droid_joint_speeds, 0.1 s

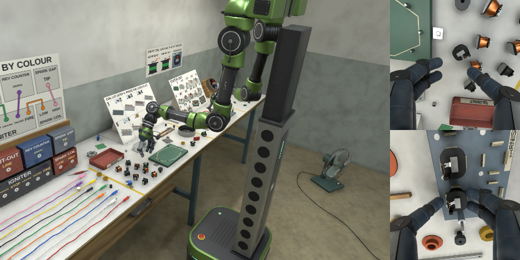R joints 39 3 80 28 -56 130, 443 -468 36, -5 0 -100, -100 0 5, 33, tips 0 -26 145, 12 24 146, -12 24 146. L joints 10 -2 94 -39 -86 -96, 440 353 87, 1 -1 -100, -5 100 -1, 37, tips 0 27 145, 12 -27 147, -12 -27 147. Torso joints 774. Base. Camera -418 1414 914, 43 -79 -45, -85 -51 9

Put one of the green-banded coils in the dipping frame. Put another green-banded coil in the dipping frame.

[-0.02, -0.06, 0.38, -0.07, -0.33, 0.11, 0.68, 0.000, 0.000, 0.000, 0.000, -0.017, -0.004, 0.000, -0.027, -0.004, 0.12, 0.28, -0.33, 0.34, -0.87, 1.43, 0.70, 0.000, 0.000, 0.000, 0.000, 0.000, 0.000, 0.000, 0.000, 0.000, 0.000, 0.000, 0.000, 0.00]
